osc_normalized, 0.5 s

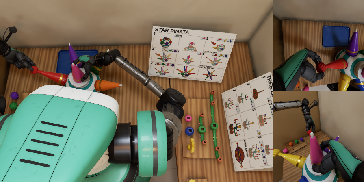R 417 112 221, -45 48 -75, 73 68 0, 53, tips 15 14 125, 25 81 125, 7 83 125, -10 43 56, -22 42 51. L 471 354 197, -57 -65 -51, -54 -17 82, 34, tips 14 -20 124, 24 -68 125, 6 -69 125, -10 -43 56, -22 -42 51. Base. Camera -131 -160 1312, 38 0 -92, -2 -100 0

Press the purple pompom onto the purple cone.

[0.001, 0.001, 0.006, 0.000, 0.000, -0.055, -0.47, 0.000, -0.057, 0.000, -0.004, 0.046, 0.002, -0.008, 0.054, 0.001, 0.001, -0.014, 0.032, 0.002, -0.015, 0.028, 0.013, 0.183, 0.067, 0.097, 0.026, 0.056, 0.10, 0.009, 0.014, 0.001, -0.001, -0.045, 0.000, 0.000, -0.033, 0.000, 0.001, 0.010, 0.032, 0.001, 0.008, 0.021, 0.000, 0.000, 0.000]
